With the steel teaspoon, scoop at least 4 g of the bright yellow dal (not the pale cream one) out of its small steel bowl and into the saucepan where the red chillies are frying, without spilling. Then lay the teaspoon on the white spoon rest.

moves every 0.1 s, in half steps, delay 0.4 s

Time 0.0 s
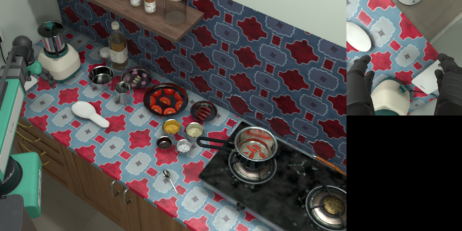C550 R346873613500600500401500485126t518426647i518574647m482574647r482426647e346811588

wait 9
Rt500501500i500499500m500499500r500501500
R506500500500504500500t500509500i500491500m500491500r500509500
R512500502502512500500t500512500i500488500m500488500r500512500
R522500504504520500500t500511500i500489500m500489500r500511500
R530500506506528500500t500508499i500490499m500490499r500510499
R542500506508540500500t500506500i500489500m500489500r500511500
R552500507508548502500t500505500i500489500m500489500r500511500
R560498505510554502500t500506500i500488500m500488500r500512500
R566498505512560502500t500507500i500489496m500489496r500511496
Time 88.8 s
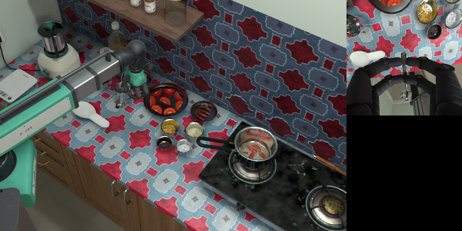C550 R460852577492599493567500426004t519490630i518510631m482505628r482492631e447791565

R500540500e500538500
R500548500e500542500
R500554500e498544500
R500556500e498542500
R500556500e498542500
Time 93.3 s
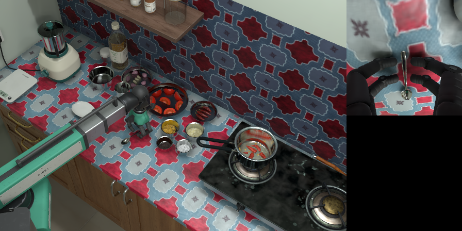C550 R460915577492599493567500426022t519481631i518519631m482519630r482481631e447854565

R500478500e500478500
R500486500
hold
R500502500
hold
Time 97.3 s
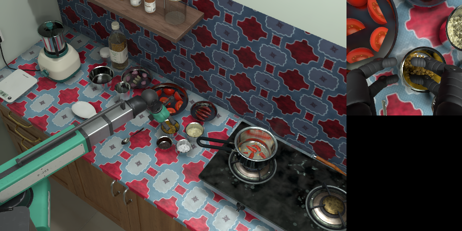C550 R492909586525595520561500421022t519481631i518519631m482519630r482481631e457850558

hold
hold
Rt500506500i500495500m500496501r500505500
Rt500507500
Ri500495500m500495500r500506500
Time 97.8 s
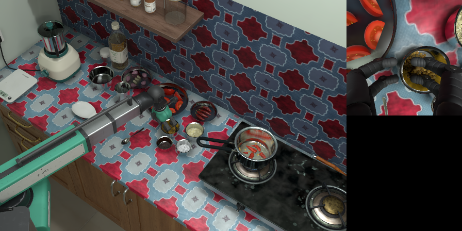C550 R492911585516598512561500421022t519481631i518519631m482519630r482481631e462850562

Rt500503500i500495500m500494500r500506500
Rt500503500i500495500m500494500r500506500
Ri500495500m500495500r500506500
Rt500499499i500499499m500494499r500506499
Rt500501498i500497498m500498498r500502498
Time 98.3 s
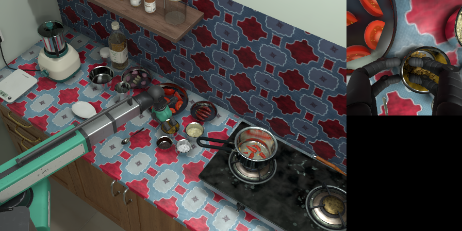C550 R492911585516598512561500421012t519487631i518515631m482515631r482486631e462850563

Rt500504497i500493496m500493496r500506496
Rt500508496i500489494m500489493r500511493
Rt500508495i500488493m500488492r500513492
Ri500489494m500487492
Ri500489494
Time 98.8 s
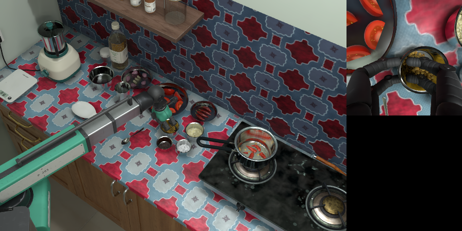C550 R492911585516598512561500421008t519488631i518511631m482510631r482491632e462850563

hold
hold
hold
R502498500504498496500
R502494500506498492500
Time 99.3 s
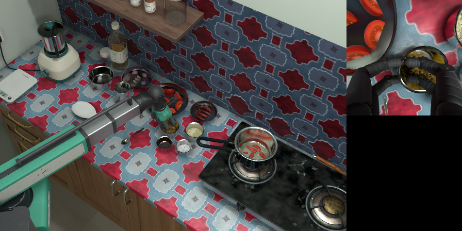C550 R492911585516598512561500421003t519490630i518509629m482510631r482491631e462850563

R502490500510500488500
R502486500516500482500
R500480500520500476500
R498472500522500472500
R498466500524500470500
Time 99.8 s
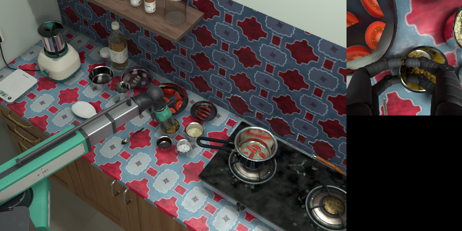C550 R492910585519597514562500421002t519491630i518509629m482510631r482491631e461850561

R500462498524500470500t499505497
R500458498522500470500
R500452500522500472500
R500448500522500472500
R500444500524500470500
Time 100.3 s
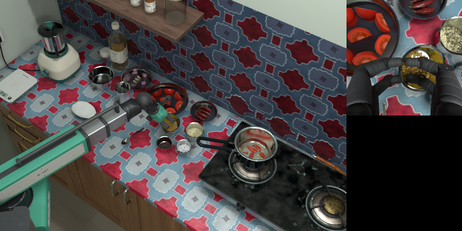C550 R493903586540586531562500421002t519491629i518509629m482510631r482491631e449850551

R498442500524500470500
R500438500522500472500
R500434500522500472500
R500434500522500470500
R500440500520500474500
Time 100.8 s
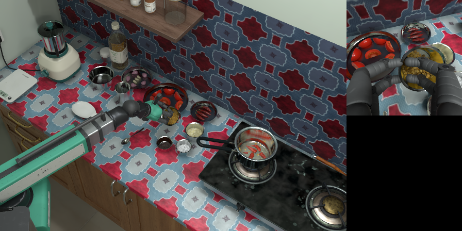C550 R493889587561563548562500421002t518490630i518509630m482510631r482491631e436850542

R498446500518500478500
R498458498514500484500
R500474498508500490500m500486490
R500488500
R500498500
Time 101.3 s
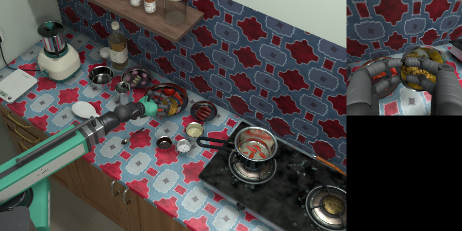C550 R494871587574534558562500421002t518490630i518509630m482510631r482491631e428850536

R500506500498500502500t500507496i500488494m500486492r500514492
R502516500494500506500
R502532502490500512500
R500546502486500520500
R500558500482500524500
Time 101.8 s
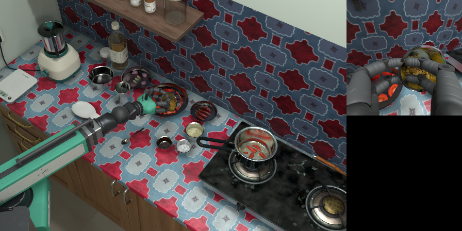C550 R493865587577524560562500421002t518490630i518509630m482510631r482491631e427850534

R500562500478500526500
R500562500478500528500
R500560500478500528500
R500558500478500528500
R500556500476500528500
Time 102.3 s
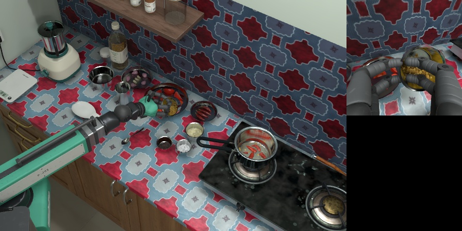C550 R494875587572541556562500421002t518490630i518508630m482510632r482491631e430850537

R500552500476500528500
R500548500478500528500
R500544500478500528500
R500540500478500528500
R500536500478500528500
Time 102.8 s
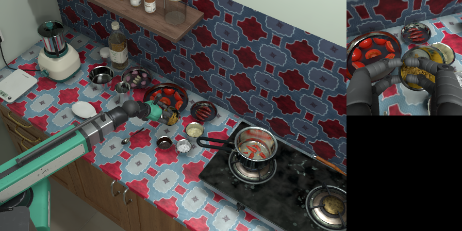C550 R493892586557569545562500421002t518490630i518508630m482510632r482491631e438850543

R500530500480500526500
R502524500482500524500
R500518500482500522500
R500514500486500518500
R500510500488500514500
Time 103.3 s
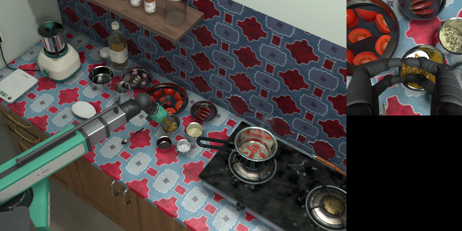C550 R492905586536589528562500421002t518490630i518508630m482510632r482491631e451850553

R500506500492500510500
R500504500496500506500t500506496i500491495m500489494r500511494
Rt500502499i500497499m500496498r500504498
R500500500t500499500i500501500m500501500r500499500
Rt500498500i500502500m500502500r500498500
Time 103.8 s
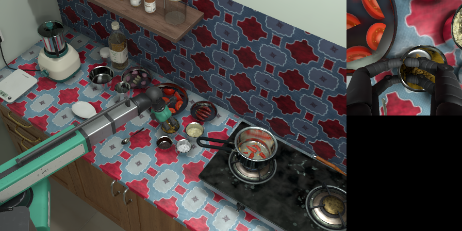C550 R492910585518597514562500421002t518490631i518508630m482510631r482491631e461850561

Rt500497499i500504500m500504500r500496500
Rt500496499i500505500m500505500r500495500
Rt500492500i500509501m500509500r500491500
Rt500494500m500506499r500493499
hold
